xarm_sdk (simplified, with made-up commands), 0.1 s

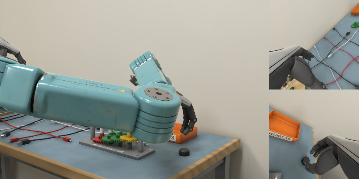R 599 -326 74, 1 0 -100, 86 -51 1, 30, tips 15 24 124, 24 69 125, 6 70 125. L 459 293 206, 0 0 -100, -100 0 0, 96, tips 15 12 123, 21 -106 124, 4 -106 125. Base. Camera -269 -860 375, 77 61 -17, 62 -78 -1
right.set_servo_cartesian([599.3, -326.1, 73.8, 179.4, -0.5, 59.5])
right.set_gripper_position(265)
right.move_thumb(15.2, 24.4, 124.2)
right.move_index(23.9, 69.0, 125.1)
right.move_middle(6.4, 69.6, 124.9)
left.set_servo_cartesian([459.2, 292.7, 205.7, 179.9, 0.0, -89.9])
left.set_gripper_position(850)
left.move_thumb(15.2, 12.0, 123.1)
left.move_index(21.2, -105.7, 124.2)
left.move_middle(4.1, -106.2, 125.3)
base.move(0.0, 0.0, 0.0)

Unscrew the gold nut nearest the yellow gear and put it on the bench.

right.set_servo_cartesian([579.9, -301.7, 94.8, 179.9, -0.6, 42.5])
right.set_gripper_position(175)
right.move_thumb(15.3, 26.4, 124.3)
right.move_index(23.9, 68.0, 125.1)
right.move_middle(6.4, 68.6, 124.9)
left.set_servo_cartesian([459.3, 292.7, 205.8, 180.0, 0.0, -89.9])
base.move(-0.2, 0.0, 0.0)
